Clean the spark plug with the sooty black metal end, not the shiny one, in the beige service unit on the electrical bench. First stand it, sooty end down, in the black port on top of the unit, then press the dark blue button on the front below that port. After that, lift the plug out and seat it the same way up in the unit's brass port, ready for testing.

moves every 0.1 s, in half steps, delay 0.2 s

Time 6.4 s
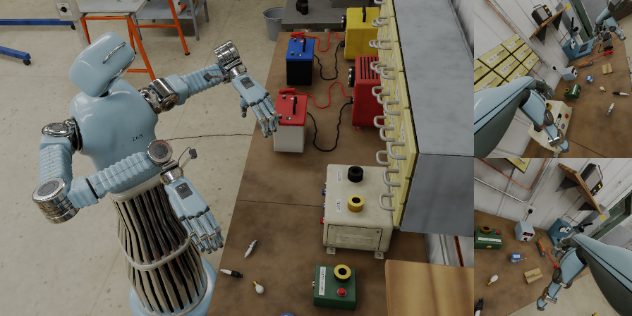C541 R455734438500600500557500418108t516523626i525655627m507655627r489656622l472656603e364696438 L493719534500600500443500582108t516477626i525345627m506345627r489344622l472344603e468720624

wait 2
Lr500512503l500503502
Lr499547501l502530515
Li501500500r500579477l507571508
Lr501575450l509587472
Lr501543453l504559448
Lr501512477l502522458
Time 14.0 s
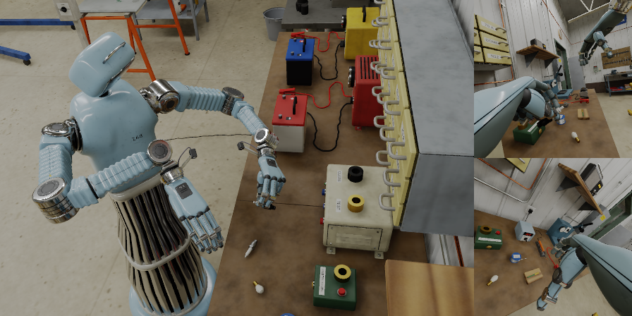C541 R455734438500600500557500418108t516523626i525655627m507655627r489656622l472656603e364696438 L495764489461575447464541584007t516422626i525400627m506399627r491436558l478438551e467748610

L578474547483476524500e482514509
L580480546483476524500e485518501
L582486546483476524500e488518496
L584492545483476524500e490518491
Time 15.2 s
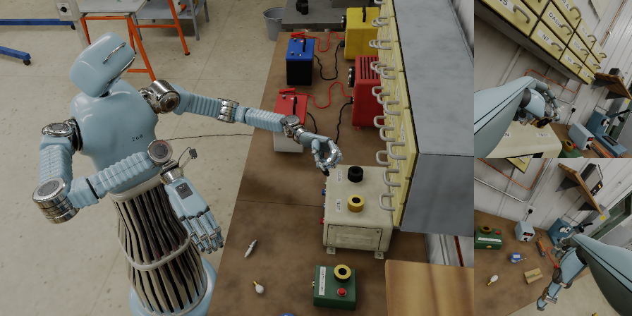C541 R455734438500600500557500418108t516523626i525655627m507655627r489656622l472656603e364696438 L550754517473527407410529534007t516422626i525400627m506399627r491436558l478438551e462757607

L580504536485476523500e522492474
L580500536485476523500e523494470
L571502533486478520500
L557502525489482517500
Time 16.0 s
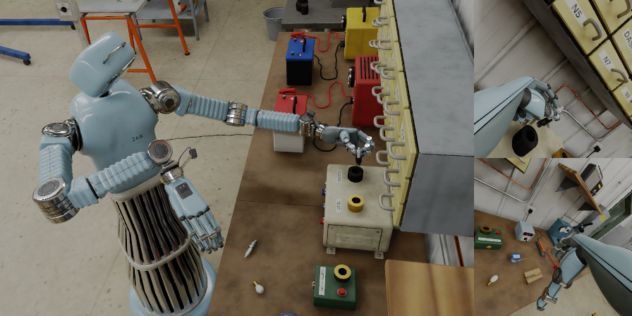C541 R455734438500600500557500418108t516523626i525655627m507655627r489656622l472656603e364696438 L580755530497503400400505503007t516422626i525400627m506399627r490436558l478438551e471755596

hold
L493518498498500505500
L489536500493500509500
L491542499492500507500
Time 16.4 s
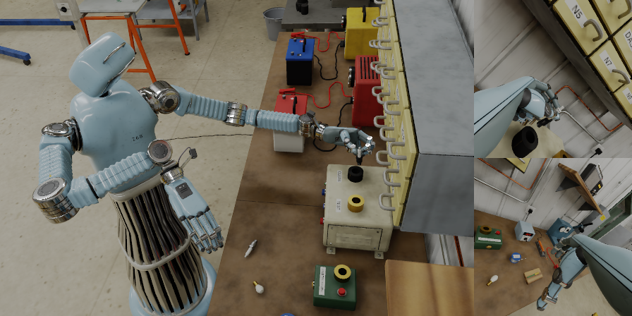C541 R455734438500600500557500418108t516523626i525655627m507655627r489656622l472656603e364696438 L580755530499503400400505501007t516422626i525400627m506399627r490436558l478438551e471755596

L496540500495500504500
L497536499
L498530501
L498522501
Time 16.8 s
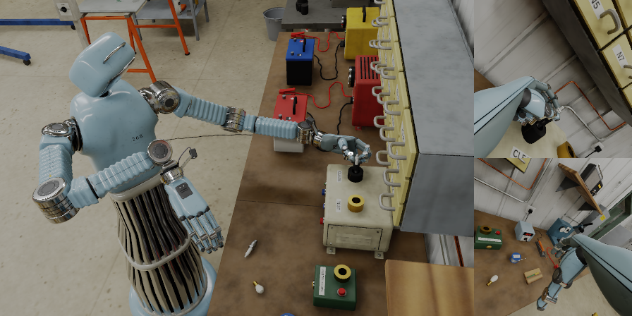C541 R455734438500600500557500418108t516523626i525655627m507655627r489656622l472656603e364696438 L578764530499498400400500501007t516422626i525400627m506399627r490436558l478438551e469759593

L500518500
L500516500
L498516501
L497510499
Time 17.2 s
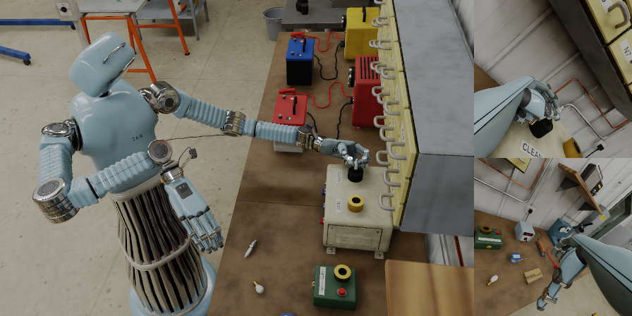C541 R455734438500600500557500418108t516523626i525655627m507655627r489656622l472656603e364696438 L578769530499498400400500501007t516422626i525400627m506399627r490436558l478438551e469761589

L497510499499500503500
hold
hold
L500506500t500496499i500502500m500502499
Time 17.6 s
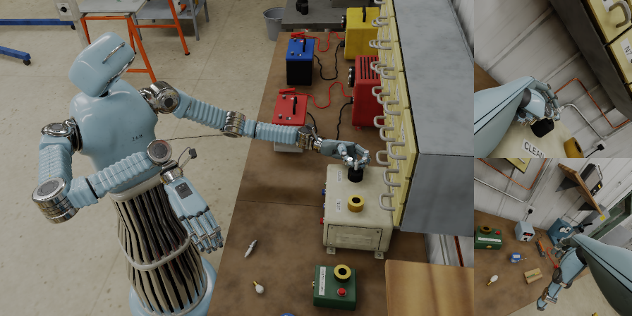C541 R455734438500600500557500418108t516523626i525655627m507655627r489656622l472656603e364696438 L578769530498498400400500502007t517422626i525400627m506399627r491436558l478438551e469761588

L500504500t500499500i500501500m500501500
Lt500501500i500499500m500499500
L498502505t500504500i500497500m500497500
R500500500 L499496524t500504501i500495500m500495500
L494492545501498502500t500515501i501483500m500484500r500499504l501502504
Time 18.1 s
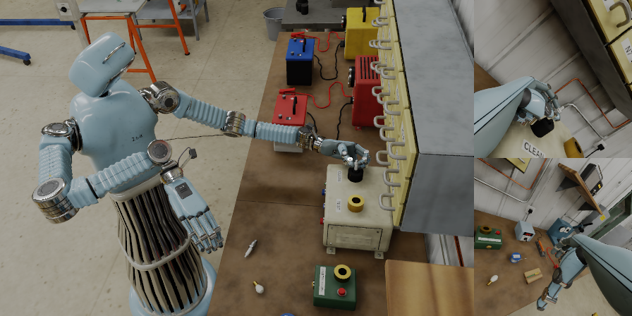C541 R455734438500600500557500418108t516523626i525655627m507655627r489656622l472656603e364696438 L578769530498498400400500502008t517423626i526399627m506398627r491436558l478438551e469761589

L470490550501490508500t500524501i500474500m500473500r500501505l502503506
L439490543501480513500t500527501i500471500m500471500r500501510l501501505
L414494521499476515500t500520501r500500506l501500503
L401500500498476518500t499514500r499499505l501500502
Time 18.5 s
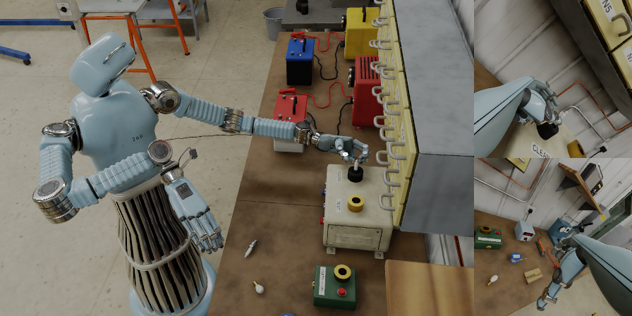C541 R455734438500600500557500418108t516523626i525655627m507655627r489656622l472656603e364696438 L576768537502499400400497498039t517437628i526382628m506382628r491436561l479440555e465761598

L397508488498478518500t500503499r499500503l501500502e472432590
L398516486500478517500t500501498r500500503l501500502e482446558
L401526482501476519500l501500502e482476532
L405538481501476519500r500500502l501500502
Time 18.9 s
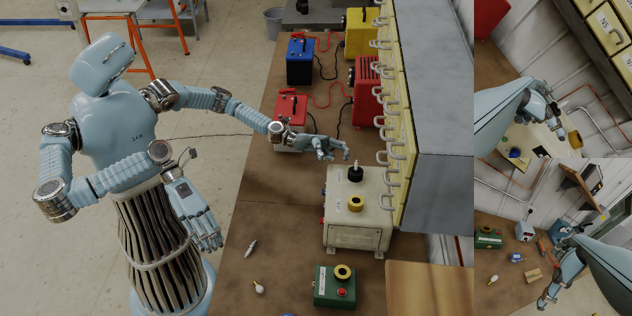C541 R455734438500600500557500418108t516523626i525655627m507655627r489656622l472656603e364696438 L557769540522500402404484479080t516460628i526363627m506363627r490436568l479440559e454751622

L417550479501478519500l501500502
L430562475500478517500l501499502
L446574471502476516500e472576451
L462582468503476518500e471582436
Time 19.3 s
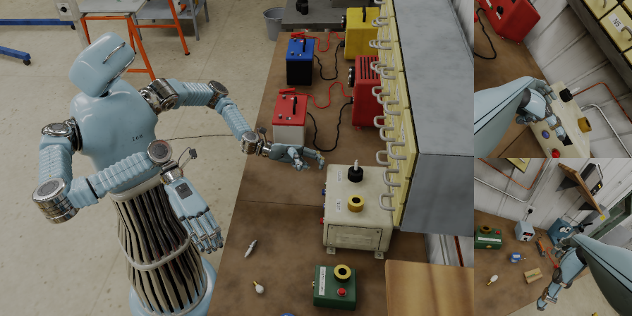C541 R455734438500600500557500418108t516523626i525655627m507655627r489656622l472656603e364696438 L537777537540506408413471461080t516459627i526363627m506363627r491436571l479440561e450751625

L481582467501478519500e483570429
L499574468500480517500e497552431
L520550473501484513500e514532441
L533526481501490508500
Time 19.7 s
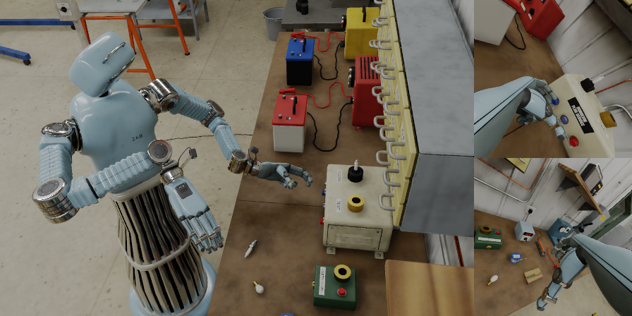C541 R455734438500600500557500418108t516523626i525655627m507655627r489656622l472656603e364696438 L529795531555513417426460445080t516459627i526363627m506363627r491436571l480439562e444767613

L524510491
L510502498
hold
hold
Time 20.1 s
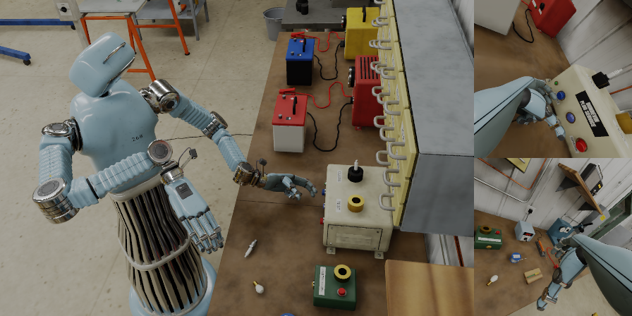C541 R455734438500600500557500418108t516523626i525655627m507655627r489656622l472656603e364696438 L534802527561517422434456439080t516459627i526363627m506363627r491436571l480439562e447772603

L514498497500498500500
L526496494
L526496494
L518500497
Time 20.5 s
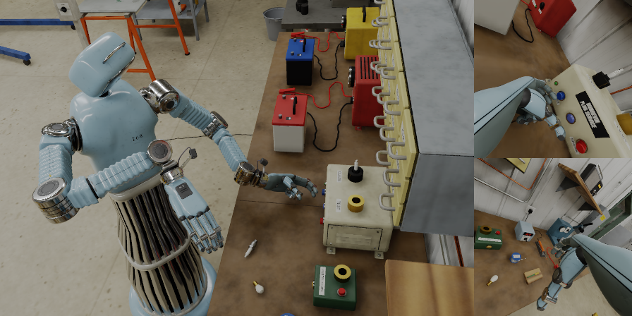C541 R455734438500600500557500418108t516523626i525655627m507655627r489656622l472656603e364696438 L536802527561517423434456439080t516459627i526363627m506363627r491436571l480439562e448772602

L510500498
L508498499i500498500
hold
Li500497500
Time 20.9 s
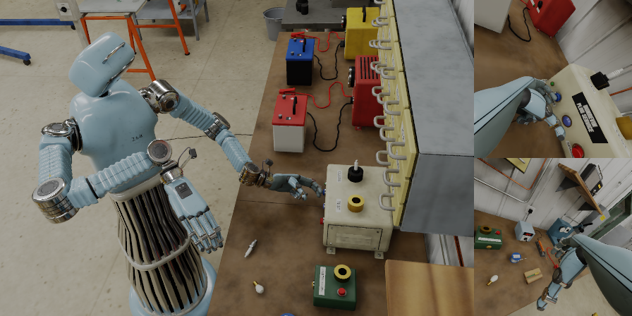C541 R455734438500600500557500418108t516523626i525655627m507655627r489656622l472656603e364696438 L540802526561517423435456438079t516459627i526365627m506363627r491436571l480439562e450772600

hold
Li501496500
Li501495500
hold
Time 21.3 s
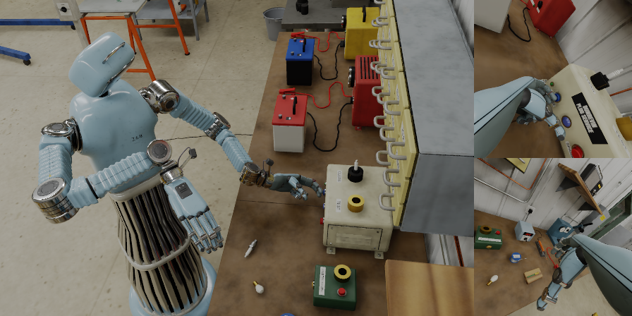C541 R455734438500600500557500418108t516523626i525655627m507655627r489656622l472656603e364696438 L540802526562517423435456438079t516459627i525365627m506363627r491436571l480439562e450771600

Li501495500
Li501494500
L506500498
hold
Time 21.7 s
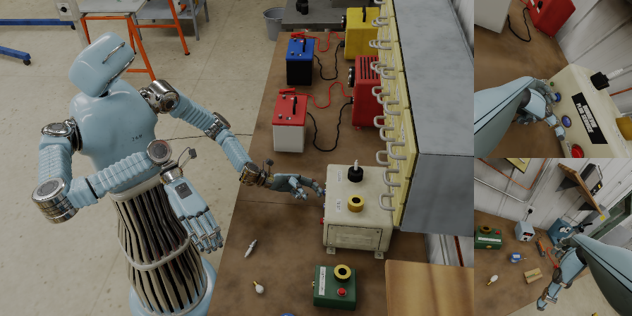C541 R455734438500600500557500418108t516523626i525655627m507655627r489656622l472656603e364696438 L540802526562517423435456438079t516459627i525364627m506363627r491436571l480439562e450771600

Li502494500
Li502494500
Li502493500
hold
